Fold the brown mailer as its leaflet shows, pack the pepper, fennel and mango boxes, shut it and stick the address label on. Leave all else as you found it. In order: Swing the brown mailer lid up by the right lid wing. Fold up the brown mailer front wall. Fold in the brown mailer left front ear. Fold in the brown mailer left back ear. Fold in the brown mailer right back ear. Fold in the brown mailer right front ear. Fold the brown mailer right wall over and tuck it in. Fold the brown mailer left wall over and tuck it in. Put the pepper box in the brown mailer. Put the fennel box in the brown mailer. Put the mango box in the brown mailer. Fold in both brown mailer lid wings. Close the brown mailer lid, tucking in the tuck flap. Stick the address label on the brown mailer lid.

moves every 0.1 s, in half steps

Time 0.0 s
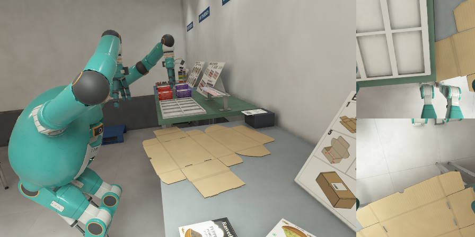C517 R437541454500600500502500600126t500425646i512574647m488574647e437518388 L488540543500600500498500400126t500575645i512426647m488426647e440515589

hold
R500496500 L500496500
R498486501e498488501 L498484501e497486499
R498472501e496472500 L498470501e496470500
R498460501499500498500e491458499 L497458499499500498500e493458498
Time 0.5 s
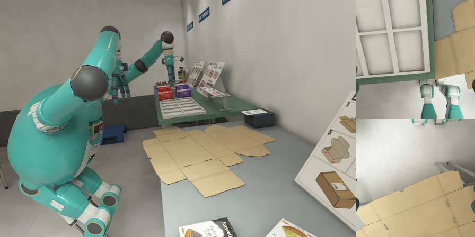C517 R437536454500600500502500600126t500425646i512574647m488574647e437515388 L487535543500600500498500400126t500575645i512426647m488426647e440512589

R498452501e492454501 L499450498e493456494
R499446498e493454503 L500446500e496456491
R499446498e490452502 L500446500e494452491
R500454500e489456500 L498452501501500497500e491454495
R498464501499500498500e492464501 L498464501e493464498
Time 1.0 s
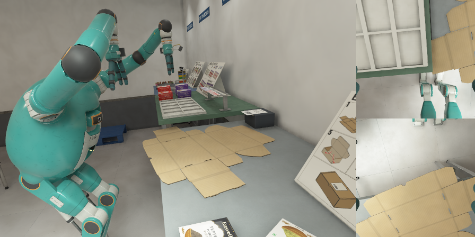C517 R436522454501600500502500600126t500425646i512574647m488574647e434501389 L487521543502600500498500400126t500575645i512426647m488426647e438499587

R498466501e493466498 L500466500e495466498
R500458500e489458500 L499456498e493456494
R500452500e485452500 L497450499e491450493
R497456499e485456500 L498454501e489454494
R497462499501500497500e485462500 L500460500e489460494
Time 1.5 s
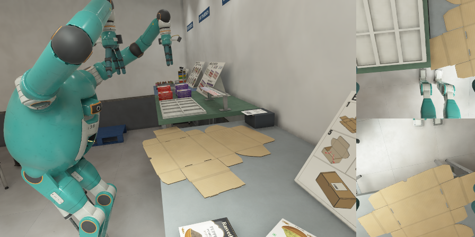C517 R436511454502600500502500600126t500425646i512574647m488574647e431490389 L487509543502600500498500400126t500575645i512426647m488426647e436487585

R500458500e483458500 L500458500e487456490
R500458500500500500500e479458502 L500460500e485456489
R500468500e482466503 L500470500500500500500e487466488
R502474499e479470502 L504476499e485468484
R506484500501500502500e473472498 L506488500501500502500e485470482
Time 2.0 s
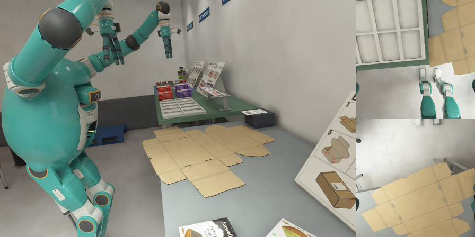C517 R436501454502600500501500600126t500425646i512574647m488574647e426480389 L487499543502600500498500400126t500575645i512426647m488426647e432476582

R506500500500500504500e484488498 L508504499e492488486
R506508500 L506514500499500503500
hold
hold
hold
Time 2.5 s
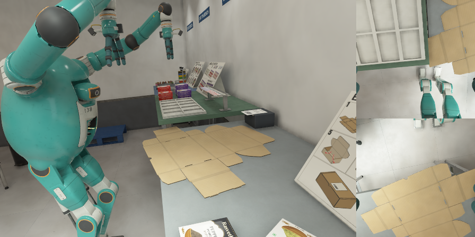C517 R437502454500600500502500600126t500425646i512574647m488574647e424478389 L488502543500600500498500400126t500575645i512426647m488426647e432475580

hold
B500499500
B501495501
B502491503
B502487505
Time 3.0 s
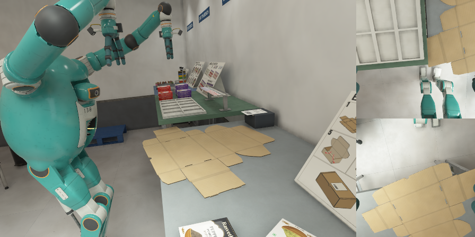C517 R438502452500600499501501600126t500425646i512574647m488574647e425478387 L488501541500600500499500400126t500575645i512426647m488426647e432475578

B503483506
L499498498 B504479507
B505476508
B505473508
B505470509
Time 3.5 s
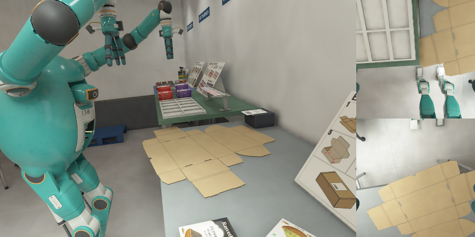C517 R441502442500600500498500600126t500425646i512574647m488574647e430478377 L489501532500600500502500400126t500575645i512426647m488426647e431475568

B506468510
B507466512
B507465512
B507463512
B507462512
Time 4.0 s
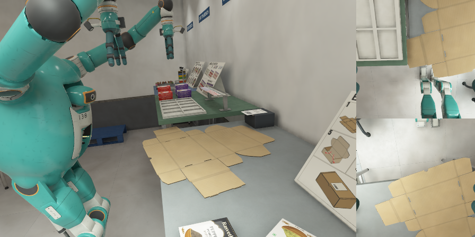C517 R446502426500600500494500600126t500425646i512574647m488574647e438478362 L490501519500600500506500400126t500575645i512426647m488426647e431475553

B507462512
B507463512
B507464512
B507465512
B506466511
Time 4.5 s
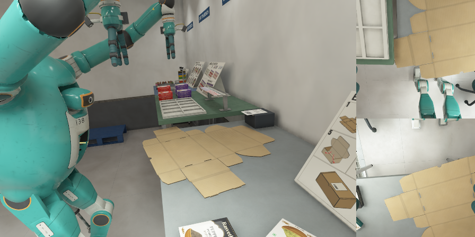C517 R453502411500600500489500599126t500425646i512574647m488574647e447478346 L492501505500600500511500401126t500575645i512426647m488426647e432475536

B506468510
B506471510
B505474509
B504477508
B503480506
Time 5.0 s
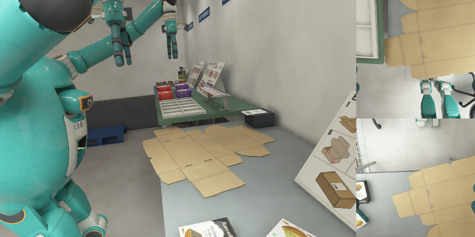C517 R458502399500600500486500599126t500425646i512574647m488574647e455478334 L494501495500600500514500401126t500575645i512426647m488426647e433475523

B503484505
B502488504
B502492503
hold
hold
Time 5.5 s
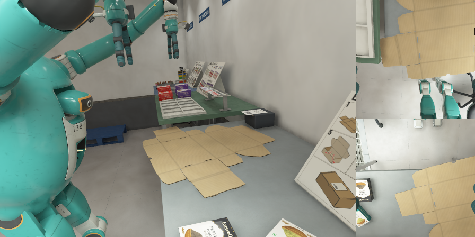C517 R460502396500600500485500599126t500425646i512574647m488574647e458478329 L495501491500600500515500401126t500575645i512426647m488426647e433475519

hold
hold
hold
hold
hold
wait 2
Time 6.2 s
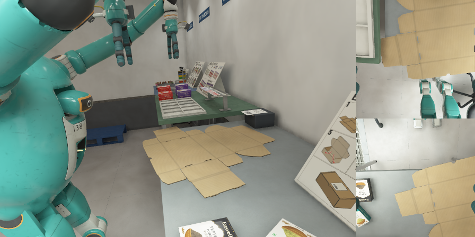C517 R460502396500600500485500599126t500425646i512574647m488574647e458478329 L495501492500600500515500401126t500575645i512426647m488426647e433475519

R503502501502502499500
R506504504504504499500
R510506509505508496500
R517506515507512495500
R523510519509516494500e499500496
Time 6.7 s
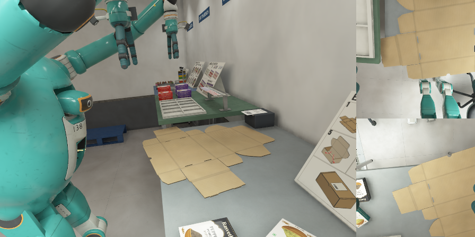C517 R463503399503600504492496600126t500425646i512574647m488574647e458479329 L495501492500600500515500401126t500575645i512426647m488426647e433475519

R528512523512520491500e497500493
R534512525515522490500e494496491
R541514529519524488500e496502491
R548514530522528485500e496504491
R554514533524530484500e496504489
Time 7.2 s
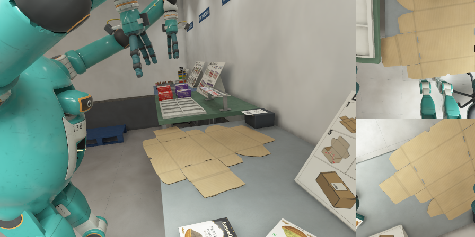C517 R474507407516597518514479597126t500425646i512574647m488574647e457479327 L495501492500600500515500401126t500575645i512426647m488426647e433475519

R560510532526530483500e496502489
R568510531528530483500e496504489
R573506532531530479500e495504487
R576502530534530476500e493506483
R577500528536528477500e493506483
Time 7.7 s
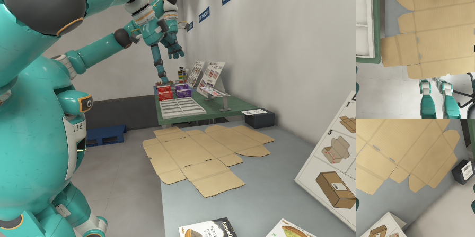C517 R494509416540584536534450580126t500425646i512574647m488574647e456480325 L495501492500600500515500401126t500575645i512426647m488426647e433475519

R576494524538524476500e491504482
R573490523537520475500e493508481
R568488520540516476500e491504482
R563488518540510476500e490506480
R552482518540504476500e490508480
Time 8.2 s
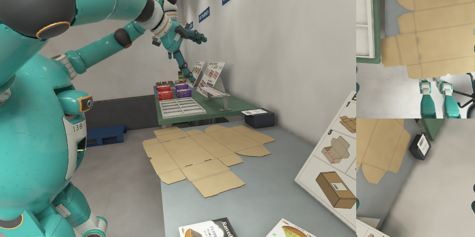C517 R513505423562556555530419550126t500425646i512574647m488574647e454481320 L495501492500600500515500401126t500575645i512426647m488426647e433475519

R539488517539498478500e490508480
R526490516538490481500e490508480
R511494517534484482500e490508480
R494496517528476483500e488506481
R473486519518466476500e486500482
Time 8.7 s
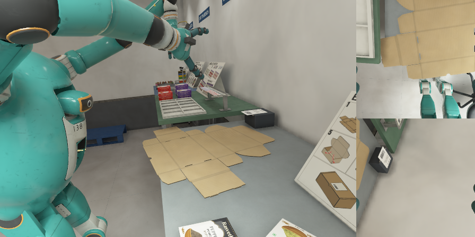C517 R516502429558526577510404525126t500425646i512574647m488574647e452483315 L495501492500600500515500401126t500575645i512426647m488426647e433475519

R454472520507458463500e485494482
R436468523494452453500e484486487
R424472521487448449500
R415496514480446450500e482482488
R416520505475448452500e487490490
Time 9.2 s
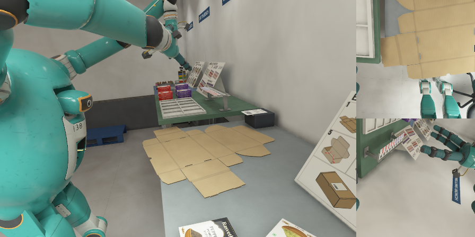C517 R495497433525515596456414525126t500425646i512574647m488574647e447479311 L495501492500600500515500401126t500575645i512426647m488426647e433475519

R428540507465448445500e496488500
R450560515461446429500e514494520
R469572525461444417500e532506537
R481586529463440411500e539514545
R492590523463438411500e541518549
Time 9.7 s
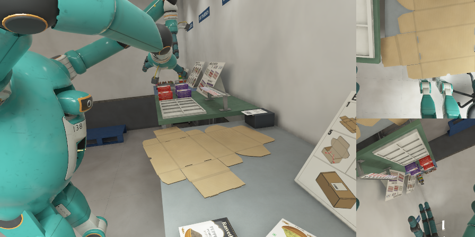C517 R484517438495542591403476505126t500425646i512574647m488574647e452480317 L495501492500600500515500401126t500575645i512426647m488426647e433475519

R496588512465438417500e534514547
R503594503465438421500e532514548
R510590498466438425500e527510547
R517590493467440431500e527518547
R524580490467442438500e524518544
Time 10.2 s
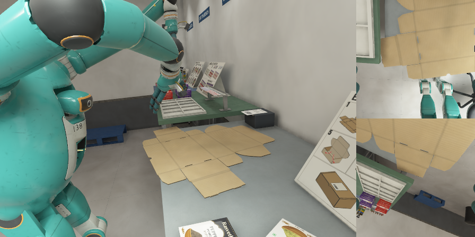C517 R486542437488573567423536447126t500425646i512574647m488574647e460485330 L495501492500600500515500401126t500575645i512426647m488426647e433475519

R529576486466442440500e522516545
R532570483466444447500e519516542
R536560482466448453500e515516539
R536552482468452457500e515514537
R536546482468454461500e512514536
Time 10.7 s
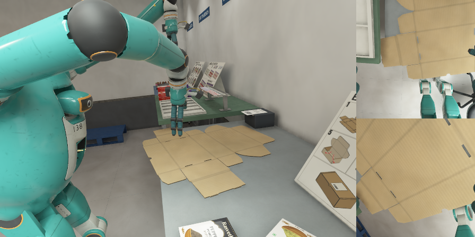C517 R496560432500592539480538410126t500425646i512574647m488574647e465490341 L495501492500600500515500401126t500575645i512426647m488426647e433475519

R536538483470458467500e511514534
R535528486473462470500e508512531
R533528485473466474500e507514528
R532520488476470477500e505510524
R526518490477474481500e504510522
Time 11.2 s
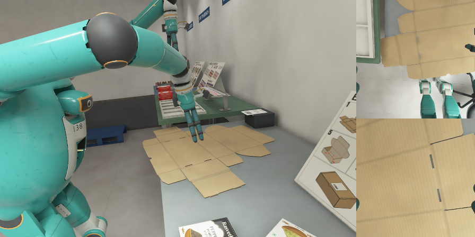C517 R505568428515597518520515403126t500425646i512574647m488574647e467493349 L495501492500600500515500401126t500575645i512426647m488426647e433475519

R522512489481478484500e505510517
R519506493484484487500e503506514
R515508494488488492500e503506512
R509504496491490493500e501504508
R506502498
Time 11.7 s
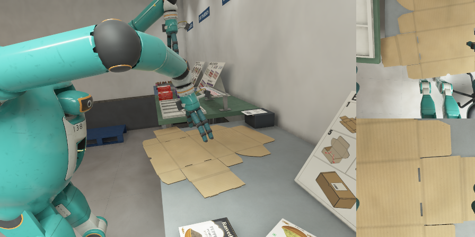C517 R510569426522597508534500406126t500425646i512574647m488574647e468495353 L495501492500600500515500401126t500575645i512426647m488426647e433475519

R502502499499498498500
hold
hold
L497526497501498497500e491500514
L493558494502496495500e478502532
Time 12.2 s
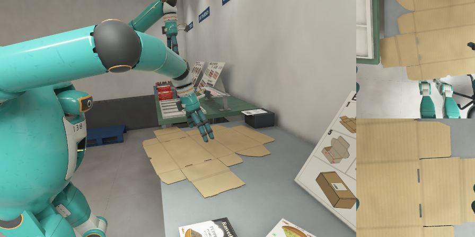C517 R510569426523597509534500406126t500425646i512574647m488574647e468496353 L495505491502600501516500401126t500575645i512426647m488426647e432475520

L491590493501492491500e473514545
L487614490502490488500e476534548
L487622488502490488500e481544544
L487624488502490488500
L487626488502490488500
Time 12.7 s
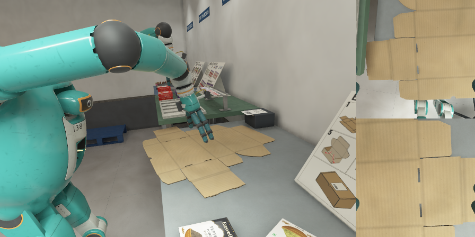C517 R510570426523597509534500406126t500425646i512574647m488574647e468496353 L492537488512599504525501403126t500575645i512426647m488426647e427484531

L489622487501490487500
L489622487501490487500
L487620488504490488500
L489598489503492490500
L493570492502494493500
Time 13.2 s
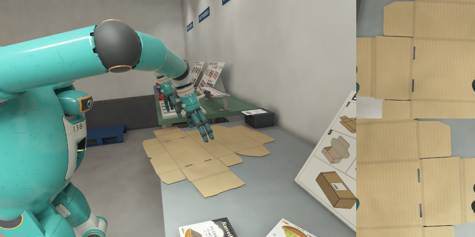C517 R510570426523597509534500406126t500425646i512574647m488574647e468496353 L489567485522597508533500406126t500575645i512426647m488426647e427497535

L496536495
hold
L500500500
hold
R502502499t500504500i500496500m500496500 L501502504499500498500t500496500i500504500m500504500
R517510489502500495500t500512500i500488500m500488500 L512510515499500492500t500488500i500512500m500512500
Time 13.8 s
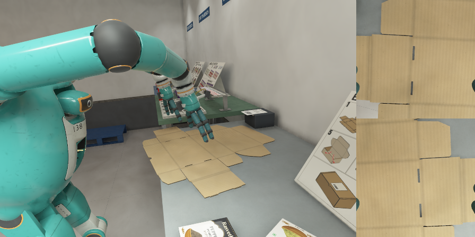C517 R510570426523597509534500406126t500426646i512573647m488573647e468496353 L489570485523597508534500406126t500574646i512427647m488427647e427499535

R537522475508498486500 L523522532500502485500t500488500i500512500m500512500
R560536457512496480500t500510499i500489499m500489499 L537538550503502475500t500490500i500511500m500511500
R578542446516496474500t500507499i500489499m500489499 L548548563504504466500t500493500i500511500m500511500
R586546440519496471500t500506500i500490500m500490500 L555552569502504463500t500494500i500510500m500510500
R583548444519496471500t500506500i500495500m500495500 L552552568503504464500t500494500i500504500m500504500
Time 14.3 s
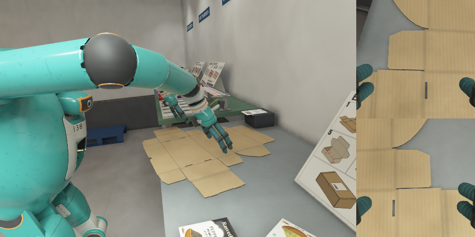C517 R528579415540589521537505407097t500441645i512555646m488555646e467504341 L500580499546588510531494405097t500559646i512445647m488445647e420506541

R572550453515498477500t500506500i500496500m500496500 L541552550502502473500t500494500i500504500m500504500
R554550464510498483500t500498500i500497500m500497500 L527550530502502482500t500502500i500502500m500502500
R533546481506498489500t500506501i500489500m500489500 L516542513500502489500t500494501i500510500m500510500
R514540492504500494500t500503500i500499500m500499500 L508536503t500498500i500501500m500501500
R506534498t500508500i500495500m500495500 L504530499t500496500i500502500m500502500
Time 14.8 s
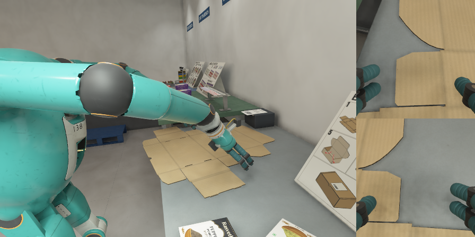C517 R540592407551581530539509409083t500447646i512546647m488546647e465515337 L507592506558581510527491404084t500553647i512452647m488452647e418515542

R502532499t500501499i500504500m500504500 L502530499t500499499i500497500m500497500
R501526502 L503524497
R501518502t500498500i500504500m500504500 L502518499
R502512499 Lm500499500
Rm500503500
